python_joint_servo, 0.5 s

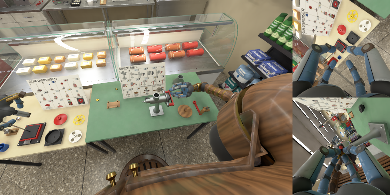R joints 83 62 -116 68 164 -85 135, 548 -399 188, 15 99 1, -97 15 -20, 9, tips 0 -15 178, 21 0 177, 0 14 178, -24 -1 178. L joints 89 70 -79 131 -122 100 -83, 564 517 385, 37 21 -91, -35 -87 -34, 56, tips 0 38 179, 37 0 179, 0 -38 179, -37 0 179. Torso joints 467. Base. Camera 102 -25 900, 53 -19 -82, -34 -94 0
right.servo_j([1.448, 1.089, -2.029, 1.184, 2.866, -1.489, 2.364])
right.gripper.move(0.009)
right.move_thumb(0.000, -0.015, 0.178)
right.move_index(0.021, 0.000, 0.177)
right.move_middle(0.000, 0.014, 0.178)
right.move_ring(-0.024, -0.001, 0.178)
left.servo_j([1.561, 1.229, -1.381, 2.281, -2.128, 1.737, -1.444])
left.gripper.move(0.056)
left.move_thumb(0.000, 0.038, 0.179)
left.move_index(0.037, 0.000, 0.179)
left.move_middle(0.000, -0.038, 0.179)
left.move_ring(-0.037, 0.000, 0.179)
torso.move(0.467)
base.move(0.000, 0.000, 0.000)

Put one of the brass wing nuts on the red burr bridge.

right.servo_j([1.466, 1.067, -1.997, 1.181, 2.827, -1.499, 2.800])
right.gripper.move(0.000)
right.move_thumb(0.000, -0.006, 0.173)
right.move_index(0.008, 0.002, 0.170)
right.move_middle(-0.001, 0.002, 0.171)
right.move_ring(-0.010, -0.002, 0.172)
left.servo_j([1.562, 1.228, -1.382, 2.281, -2.129, 1.737, -1.443])
left.move_index(0.038, 0.000, 0.179)
left.move_ring(-0.038, 0.000, 0.179)
base.move(0.000, 0.000, 0.001)
